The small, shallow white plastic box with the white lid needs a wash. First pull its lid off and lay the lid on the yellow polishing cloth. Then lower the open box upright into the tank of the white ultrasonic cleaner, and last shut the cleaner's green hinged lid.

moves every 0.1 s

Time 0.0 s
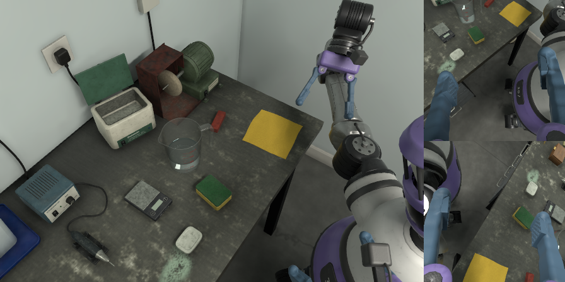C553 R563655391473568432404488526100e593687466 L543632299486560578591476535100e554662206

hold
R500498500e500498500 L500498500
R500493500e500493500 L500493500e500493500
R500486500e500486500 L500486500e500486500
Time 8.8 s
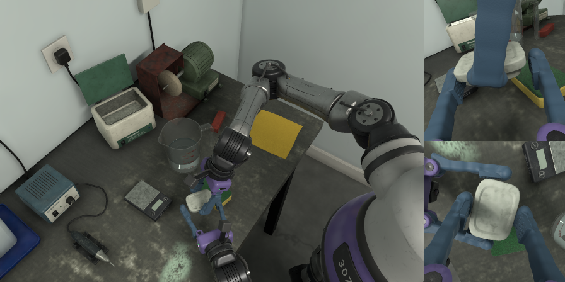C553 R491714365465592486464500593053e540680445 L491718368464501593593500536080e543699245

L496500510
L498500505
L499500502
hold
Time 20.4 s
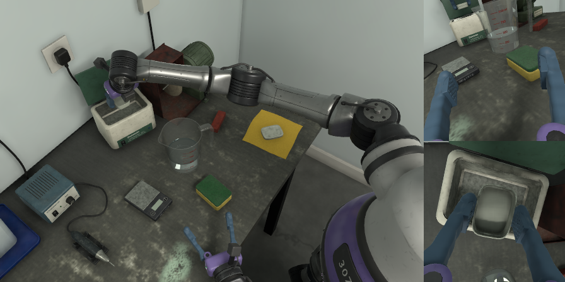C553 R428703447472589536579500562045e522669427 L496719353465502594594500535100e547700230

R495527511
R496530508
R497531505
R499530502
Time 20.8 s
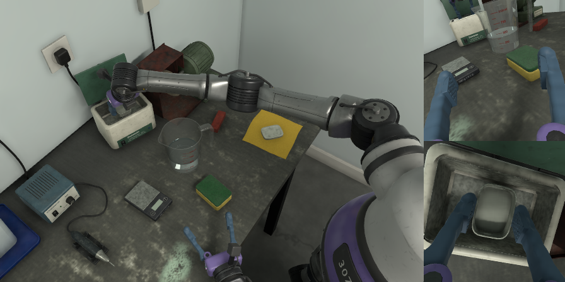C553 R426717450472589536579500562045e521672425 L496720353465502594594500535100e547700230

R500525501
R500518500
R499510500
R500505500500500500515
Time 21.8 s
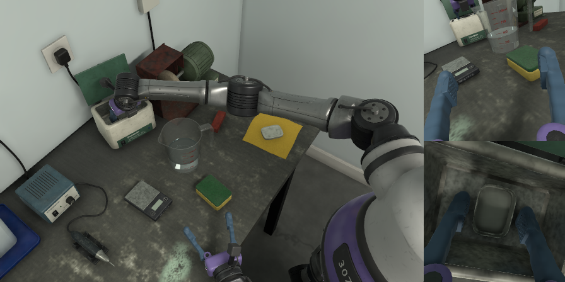C553 R426724450472589536579500562060e522676424 L496720353465502594594500535100e547700230

R501472498500500500497
R502459498502498499500
R501453498505493498496
R498457499509486496500
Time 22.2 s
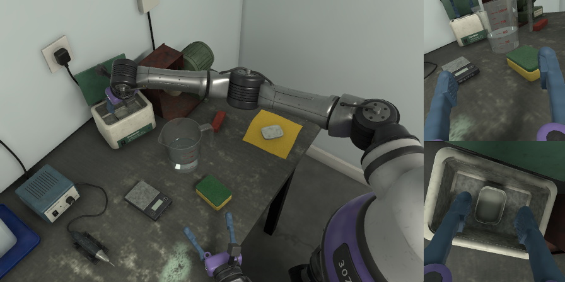C553 R427707449471588538575497566056e522670426 L496720353465502594594500535100e547700230

R494465500513479494497
R492472500516474492500
R492476501518473492500
R491478502518473492500
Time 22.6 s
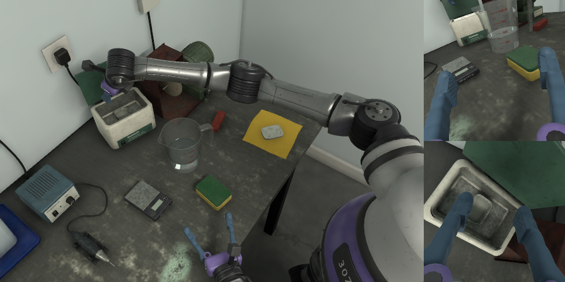C553 R424694449465582546546472584053e522665427 L496720353465502594594500535100e547700230

R490479502517472492496
R489482502517472492500
R487484503517472492500
R485487504518472492500
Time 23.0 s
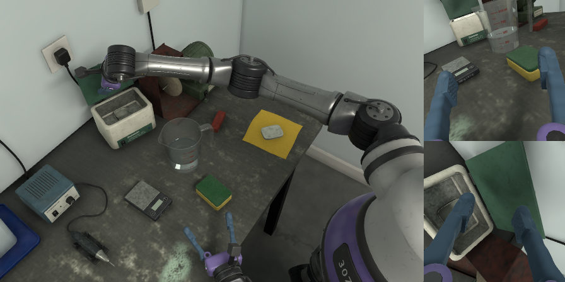C553 R419686450454574549504446584049e522662428 L496720353465502594594500535100e547700230

R484490504518473492497
R484492504516474493500
R485493504514476494500
R489495504511482495500
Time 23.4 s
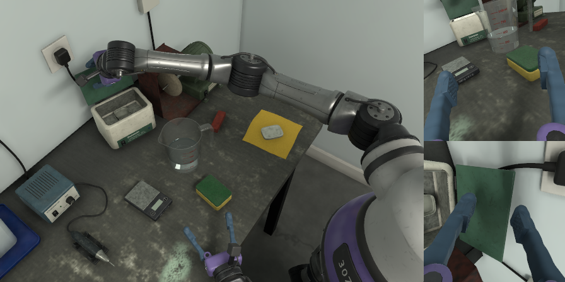C553 R412682452442567546467429563046e522660428 L496720353465502594594500535100e547700230

R493497502508488497500
R496498500504494499500
hold
R500500500500500500500
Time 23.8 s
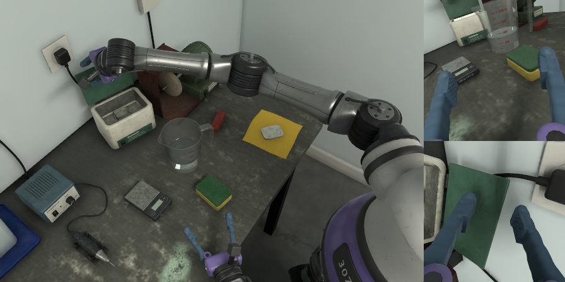C553 R410681452439566544459426553046e522659428 L496720353465502594594500535100e547700230

hold
R500501501
R498506503
R495512506
R492515510
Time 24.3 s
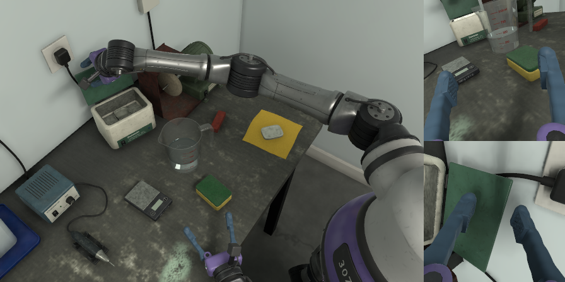C553 R409684454439566544459426553046e521660427 L496720353465502594594500535100e547700230

R491515511500500500493
R494511507
R499505501500500500486
R503499496
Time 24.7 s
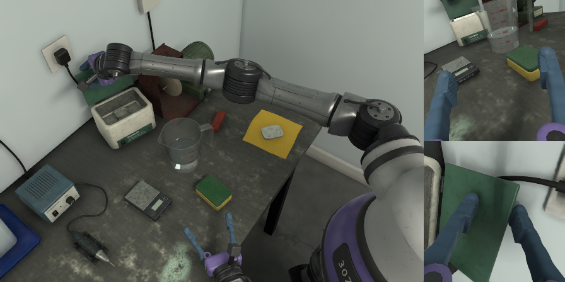C553 R406688456439566544459426553032e519660422 L496720353465502594594500535100e547700230

R506497493500500500496
R509497489501500501500
R512498486502500501496
R512497484502500501500
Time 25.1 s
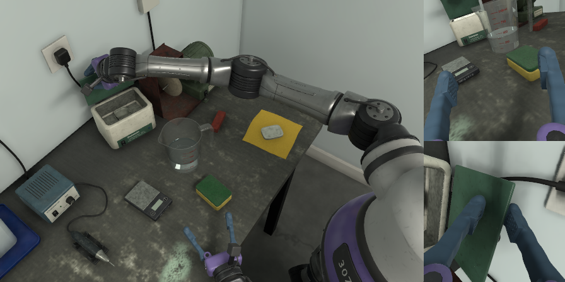C553 R410687452438565545460425552024e523663430 L496720353465502594594500535100e547700230

R512498484502500502500
R514504482503500502500
R516512480504500502500
R516518479504500503500
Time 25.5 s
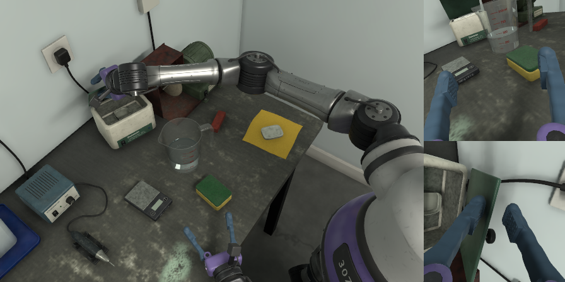C553 R416689444436560548462421548024e529666436 L496720353465502594594500535100e547700230

R514521480503500503500
R512524483503500503500
R510525486504500502500
R508524490503500502500
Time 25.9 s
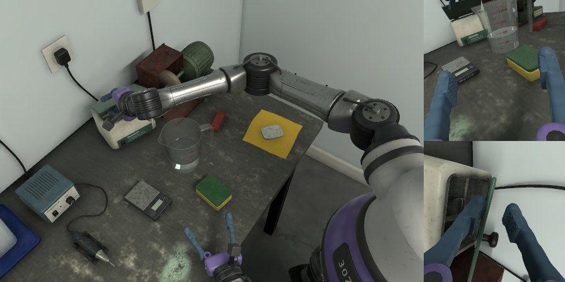C553 R422699436434554551466417544024e532671440 L496720353465502594594500535100e547700230

R505520493502500502500
R505515494
R505510493501500500500
R505506494
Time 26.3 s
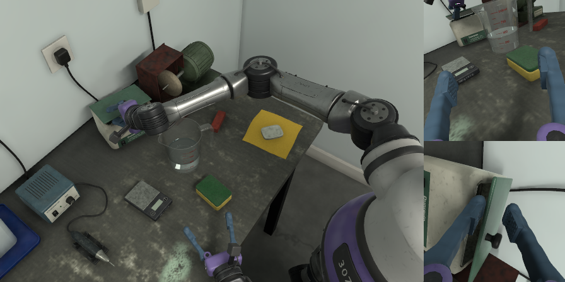C553 R425706433433552553467415542024e533674440 L496720353465502594594500535100e547700230

R504503494
R503502496
R502502497
R502502498
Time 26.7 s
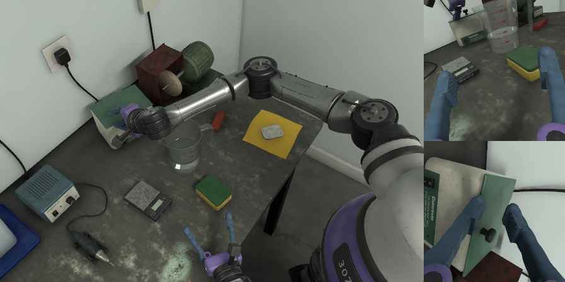C553 R426707431433552553467415542024e534674440 L496720353465502594594500535100e547700230

R501503498
R501502499
hold
hold
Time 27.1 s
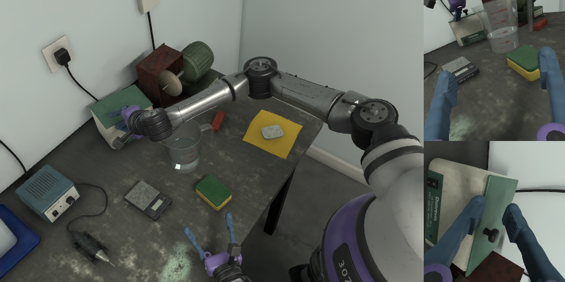C553 R427708431433552553467415542024e534674440 L496720353465502594594500535100e547700230

hold
R508490493498501500518
R517478486495503500540
R521468483488508498540
